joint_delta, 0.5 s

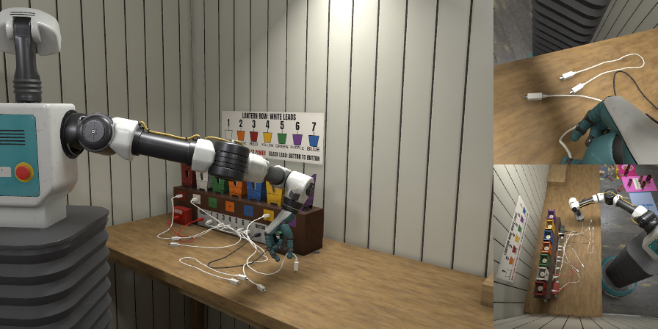R joints -12 79 68 101 -92 -107, 201 -655 69, -23 -27 -94, 2 96 -28, 11, tips 15 28 125, 15 65 125, 6 44 74, -10 40 66, -21 39 60. Torso joints 415. Base. Camera -1070 -651 530, 99 8 -14, 8 -100 0

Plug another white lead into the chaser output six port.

R513479493494449501499t500500500i500500500m500500500r500500499l500500500 B500500500
